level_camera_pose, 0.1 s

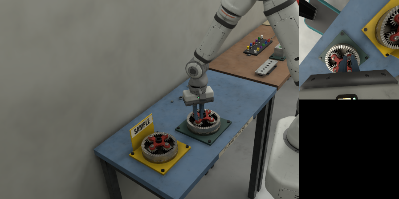R 123 724 965, 0 100 0, -99 0 -15, 12. Base. Camera 814, -6 54 84, 99 11 0
R531681491500600500401500485012 B500500500

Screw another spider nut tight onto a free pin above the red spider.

R531681492500600500401500485007
